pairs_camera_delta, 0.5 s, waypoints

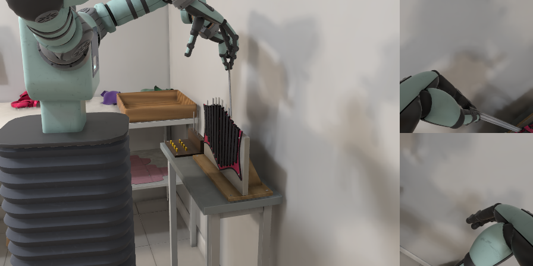R 23 -179 915, 0 96 30, 99 -4 14, 81, tips 13 -10 103, 18 89 104, 3 90 105. L 89 -205 1268, 7 92 39, -92 21 -33, 0, tips 13 -33 105, 14 -44 106, 5 -37 56. Base. Camera 581, 0 -96 -29

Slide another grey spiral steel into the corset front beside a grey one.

R: position x=+0 y=+0 z=+0 rotation rx=-0.1 ry=+0.0 rz=+0.0 thumb thumb_x=+0 thumb_y=+0 thumb_z=+0 | L: position x=+17 y=+88 z=+36 rotation rx=+0.0 ry=+0.0 rz=+0.1 thumb thumb_x=+1 thumb_y=-7 thumb_z=-2 index index_x=+0 index_y=+2 index_z=-1 middle middle_x=+0 middle_y=+0 middle_z=+0 | base forward=+0 left=+0 turn_left=+0.0
